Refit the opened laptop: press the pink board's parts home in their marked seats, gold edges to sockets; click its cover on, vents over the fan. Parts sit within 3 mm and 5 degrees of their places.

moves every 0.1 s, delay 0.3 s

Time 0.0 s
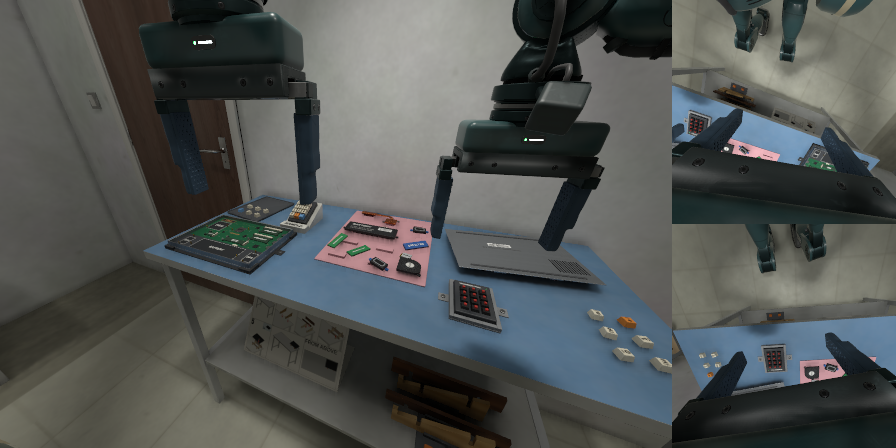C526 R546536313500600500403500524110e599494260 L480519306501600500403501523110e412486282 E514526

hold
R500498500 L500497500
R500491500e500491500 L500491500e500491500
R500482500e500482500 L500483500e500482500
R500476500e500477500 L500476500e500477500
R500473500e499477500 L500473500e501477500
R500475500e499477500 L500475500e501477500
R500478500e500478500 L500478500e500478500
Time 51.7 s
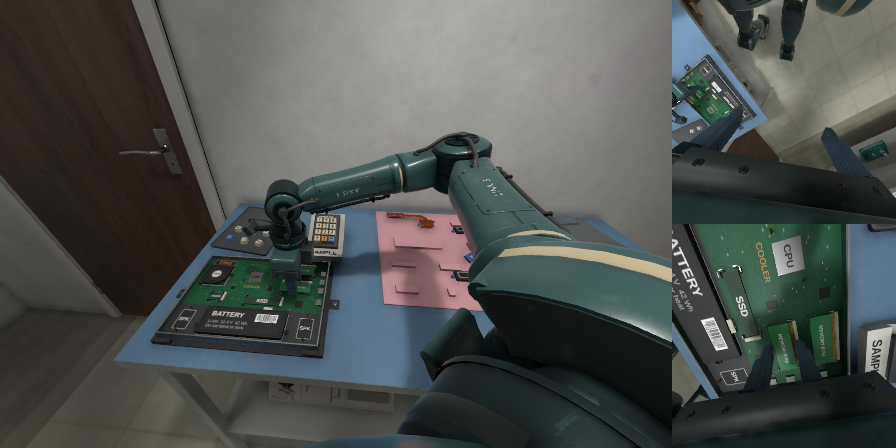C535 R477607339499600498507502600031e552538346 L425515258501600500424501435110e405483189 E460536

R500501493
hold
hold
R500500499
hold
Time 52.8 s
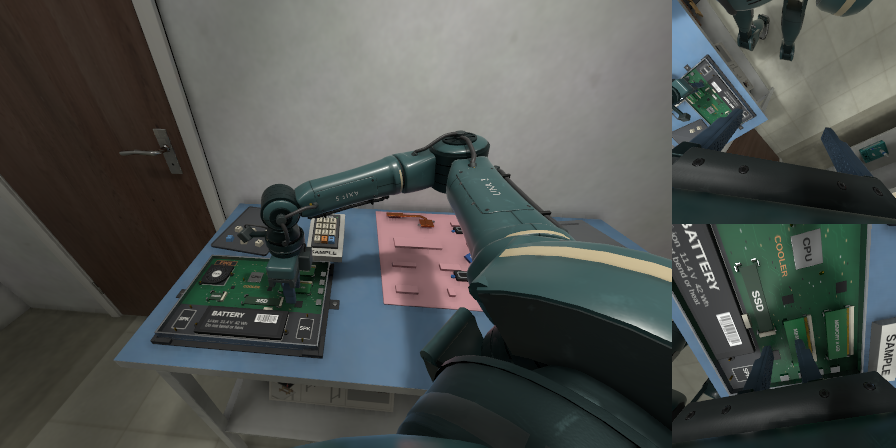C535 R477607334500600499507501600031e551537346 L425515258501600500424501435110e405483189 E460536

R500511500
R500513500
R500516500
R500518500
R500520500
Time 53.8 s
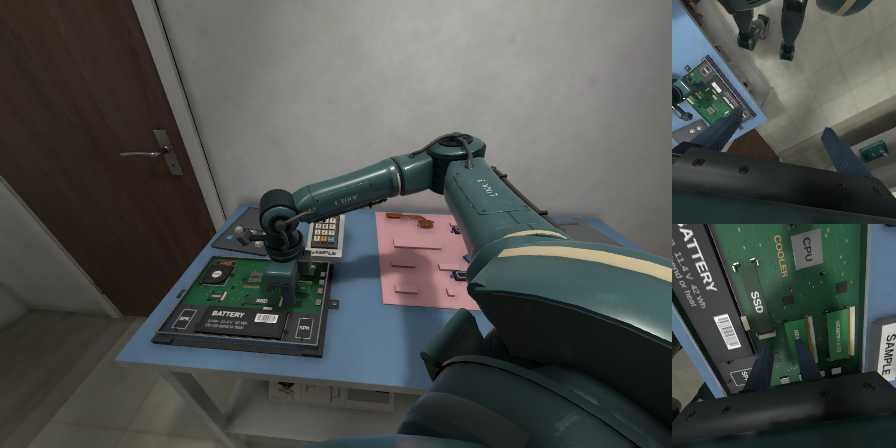C535 R476608335500600502508498600031e549538347 L425515258500600501424501435110e404483190 E460536

hold
hold
R506490501498500500508
R515478505498500501500
R532475514499500503500
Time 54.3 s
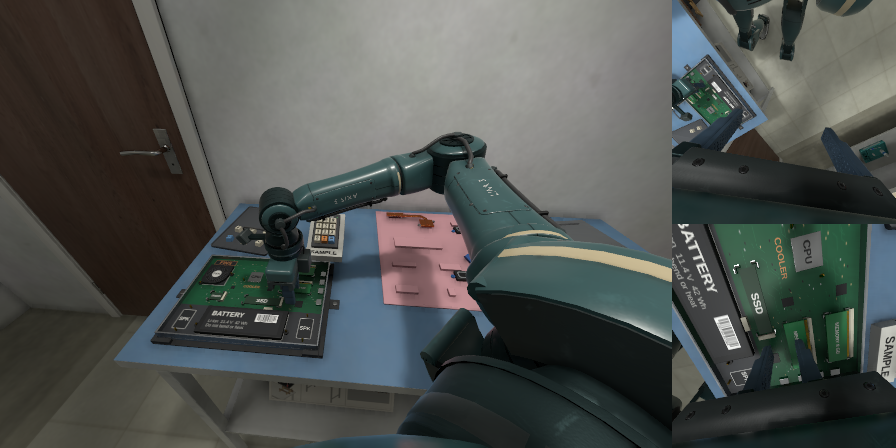C535 R477608334500600501507499600031e550538346 L425515258501600500424501435110e405483189 E460536

R549480521500499503500
R558487523500499504500
R560492521500500504500
R561495519500500504500
R562497516500500504500
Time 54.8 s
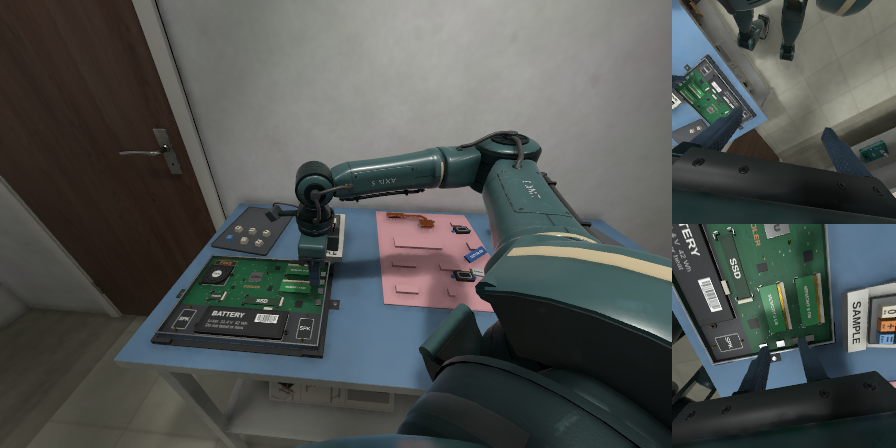C535 R493598341496600500506501600039e567536342 L425515258501600500424501435110e404483189 E460536

R563499514500500503500
R564499512500500503500
R564501509500500503500e536517449
R564502506500499504500e531517448
R564503503500499504500e525515448
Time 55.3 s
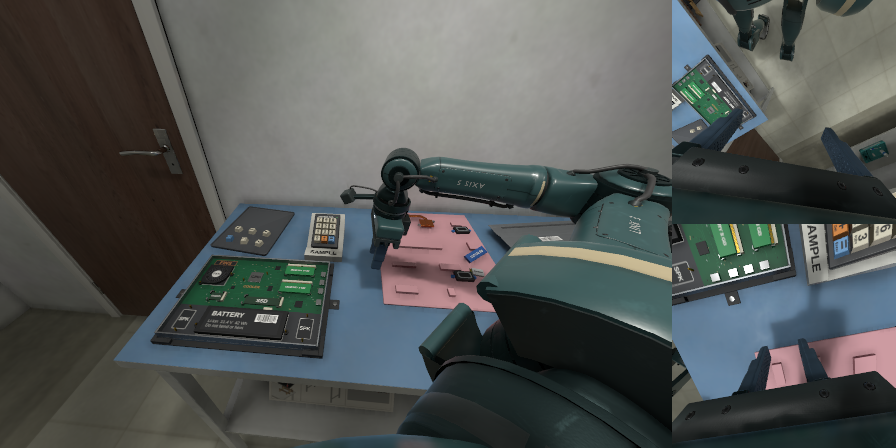C535 R526596350488599500506501600039e599542321 L425515258501600500424501435110e404483189 E460536

R565504501500500503500e519513451
R563507498500500503500e513512456
R561510496500499503500e510509459
R553513495500499503500e506507467
R541516495500500502500e503507476
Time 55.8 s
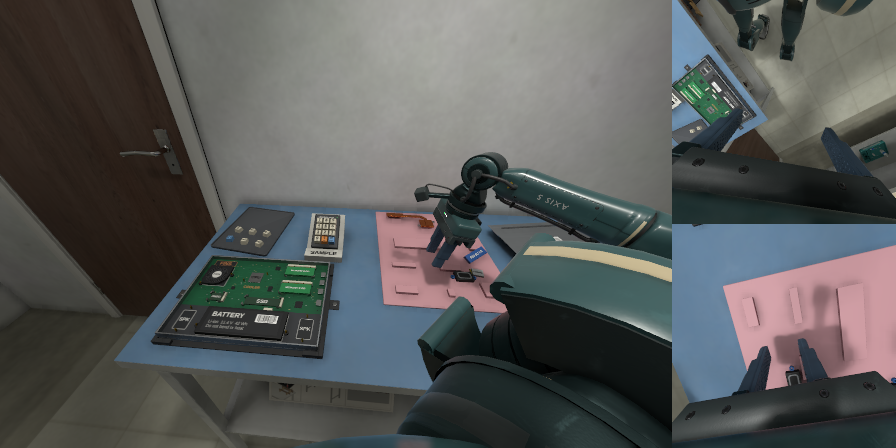C535 R560597353481598500506502600039e615551294 L425516258501600500424501435110e404483189 E460536

R523518497500500501500
R510518499
R503511500
hold
hold
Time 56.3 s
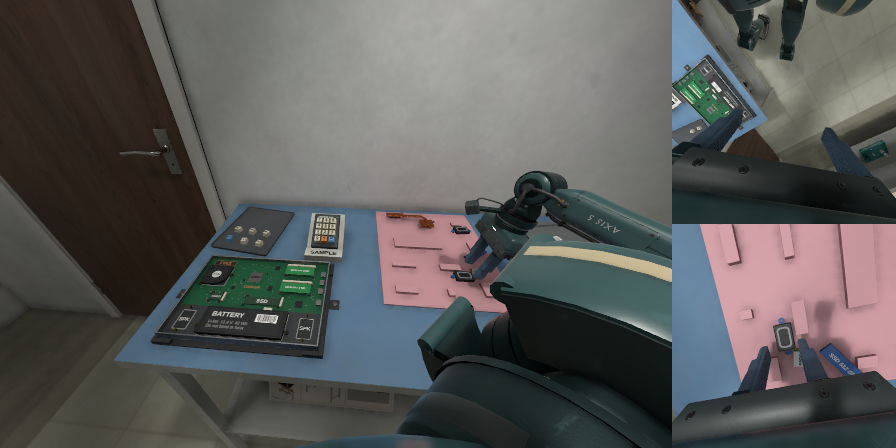C535 R582605351476597500505502600039e618555278 L425516258501600500424501435110e404483189 E460536

R498506500501501501500
R497511501502502501500
R498510501
R499505500500501500500
R500502500
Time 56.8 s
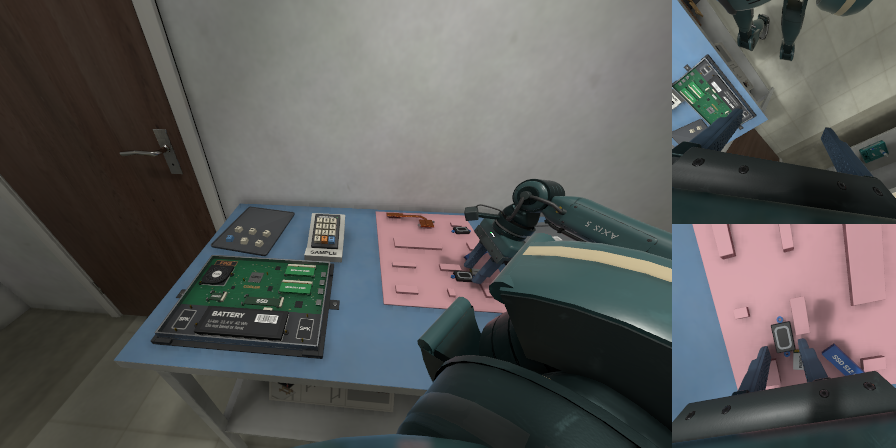C535 R582609350475597501506501600039e618555278 L425516258501600500424501435110e404483189 E460536

hold
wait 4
R501500500
hold
hold
hold
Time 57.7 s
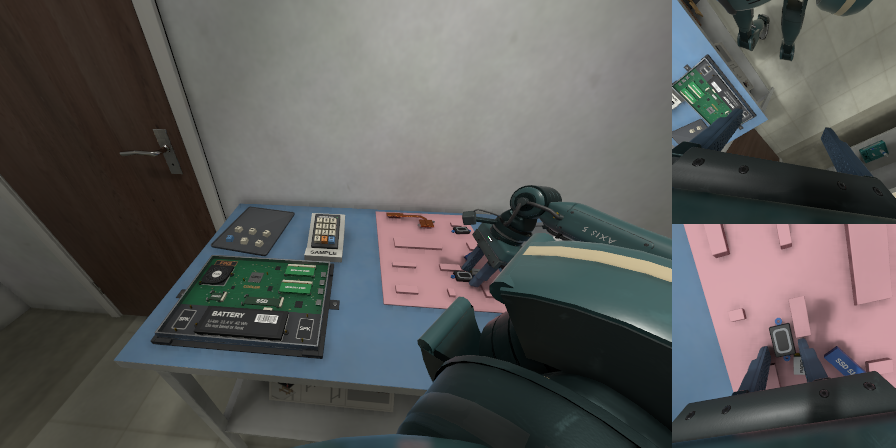C535 R582611351475597502507500600039e618555277 L425516258501600500424501435110e404483189 E460536

R500500500500500500476
hold
hold
hold
hold
hold
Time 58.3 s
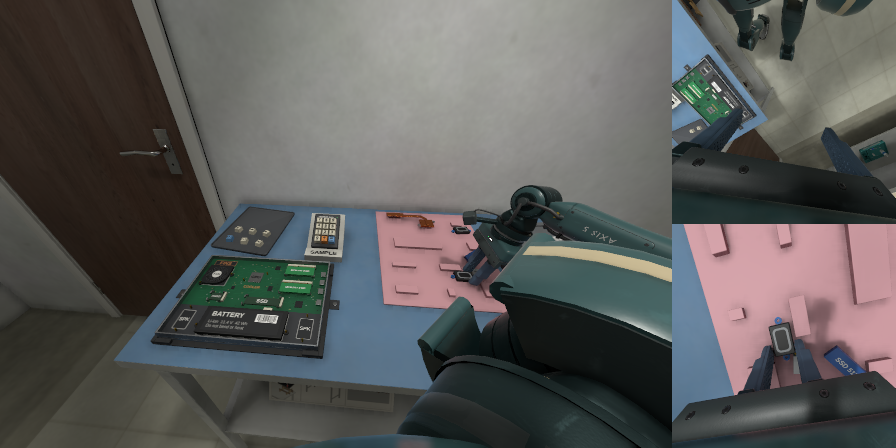C535 R582611351475597502507500600028e618555277 L425516258501600500424501435110e404483189 E460536

R499495500
R497487500
R487480500500495500500
R470478499500486500500e498498517
R454481498500478500500e496498527
R443486496500473500500e493494537
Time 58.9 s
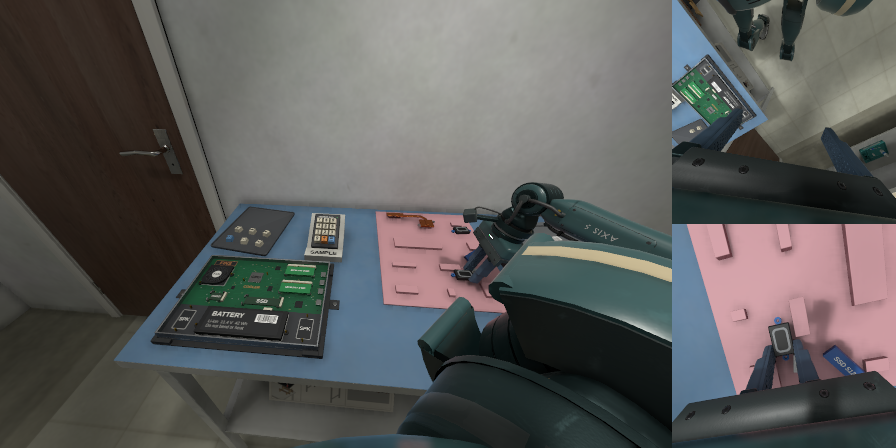C535 R581608351475597502507500600027e618555277 L425516258501600500424501435110e404483189 E460536

R438491493500471500500e490491542
R437494490500471500500e486489545
R438495487499472501500e482489546
R438497485499472500500
R439498482500473500500
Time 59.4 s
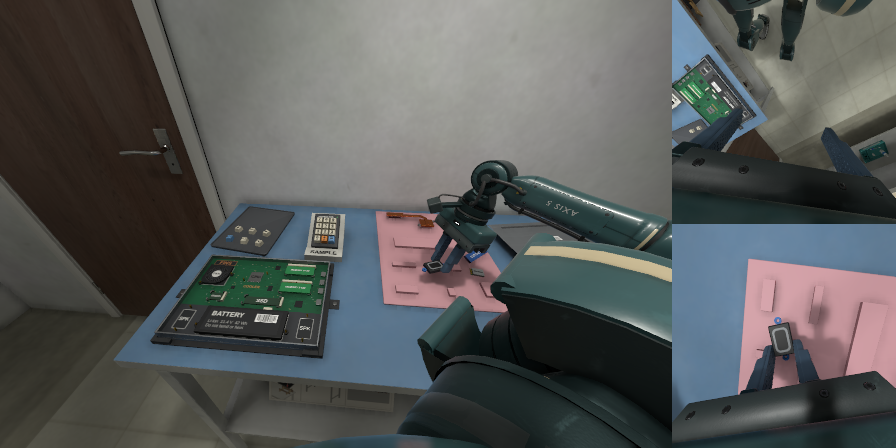C535 R557599349477597492468500595027e615552293 L425515258501600500424501435110e404483189 E460536

R440500479500473500500
R442500477500474501500
R442501474499474501500
R443502472500473501500
R445504470500473500500
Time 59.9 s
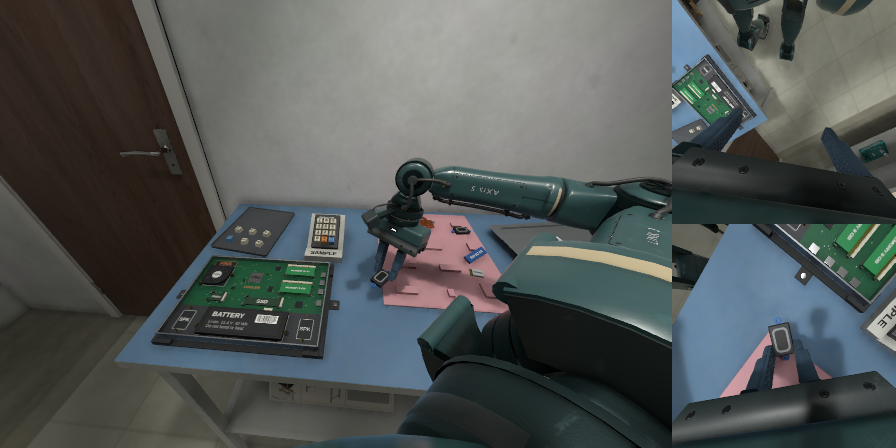C535 R524599340485597481425501566027e601544319 L425516258500600500424501435110e404483189 E460536

R451506471500475500500e440489531
R459507475500479501500e447492522
R470509482500485501500e458496513
R482512489499492500500
R492511496499497500500
